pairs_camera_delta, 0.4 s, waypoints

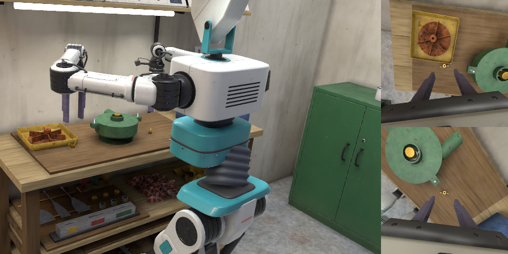R -172 -91 1843, -12 93 34, 12 -32 94, 62. L -462 -39 1598, -12 93 35, 57 -22 79, 62. Base. Camera 708, 12 -93 -34

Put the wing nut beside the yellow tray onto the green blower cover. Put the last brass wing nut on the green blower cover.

R: position x=-8 y=+50 z=+18 rotation rx=+0.2 ry=-0.5 rz=-0.2 grip=-6 | L: position x=-3 y=+52 z=+16 rotation rx=-0.9 ry=+3.3 rz=+1.3 grip=-6 | base forward=+0 left=+0 turn_left=+0.0
